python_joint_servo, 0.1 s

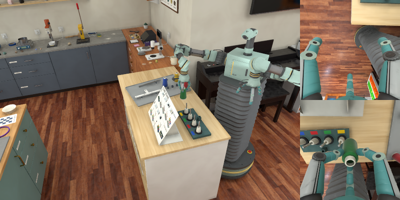R joints 111 58 -105 112 -114 107 -8, 446 -312 242, 0 0 -100, -90 -44 0, 37, tips 0 -25 146, 22 13 146, -24 14 146. L joints 117 45 -87 113 -109 128 -64, 404 205 377, 0 0 -100, 0 -100 0, 142, tips 0 82 147, 71 -41 147, -71 -41 147. Torso joints 438. Base. Camera 1721 605 1232, -57 -59 -57, -70 72 -5
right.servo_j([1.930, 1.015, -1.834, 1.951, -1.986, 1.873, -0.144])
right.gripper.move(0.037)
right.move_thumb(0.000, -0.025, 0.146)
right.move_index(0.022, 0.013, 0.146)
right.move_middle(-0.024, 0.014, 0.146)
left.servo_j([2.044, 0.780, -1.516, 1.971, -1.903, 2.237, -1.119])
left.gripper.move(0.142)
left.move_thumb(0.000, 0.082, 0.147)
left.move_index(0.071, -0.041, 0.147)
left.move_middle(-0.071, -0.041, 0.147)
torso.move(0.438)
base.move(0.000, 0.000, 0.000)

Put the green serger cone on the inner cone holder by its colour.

right.servo_j([1.910, 0.833, -1.778, 1.859, -1.948, 1.879, -0.057])
right.gripper.move(0.022)
right.move_thumb(0.000, -0.016, 0.142)
right.move_index(0.009, 0.005, 0.140)
right.move_middle(-0.010, 0.007, 0.140)
left.servo_j([2.044, 0.781, -1.515, 1.972, -1.902, 2.237, -1.118])
